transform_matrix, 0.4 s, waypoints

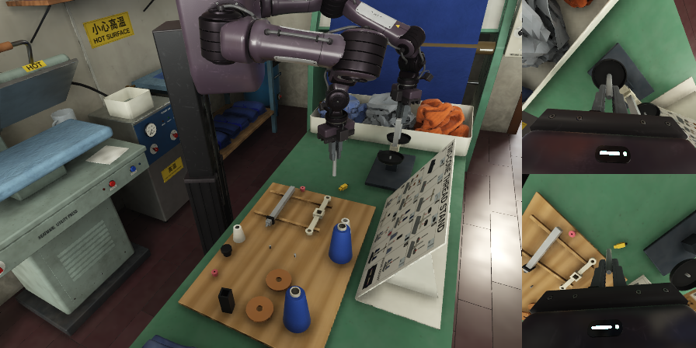R 358 -42 150, 1 0 -100, 88 48 1, 11. L 616 152 175, -4 -7 -100, 33 -94 6, 11. Base. Camera 235 -1002 756, -11 81 -57, 99 7 -9
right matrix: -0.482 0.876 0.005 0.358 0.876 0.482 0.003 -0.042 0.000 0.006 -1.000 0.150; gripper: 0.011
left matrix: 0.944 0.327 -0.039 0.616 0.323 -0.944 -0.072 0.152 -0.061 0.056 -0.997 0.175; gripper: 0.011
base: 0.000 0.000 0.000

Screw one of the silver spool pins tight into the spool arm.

right matrix: -0.482 0.876 0.005 0.358 0.876 0.482 0.003 -0.041 0.000 0.006 -1.000 0.151; gripper: 0.000
left matrix: 0.828 -0.560 -0.035 0.617 -0.561 -0.826 -0.063 0.156 0.006 0.072 -0.997 0.176; gripper: 0.000
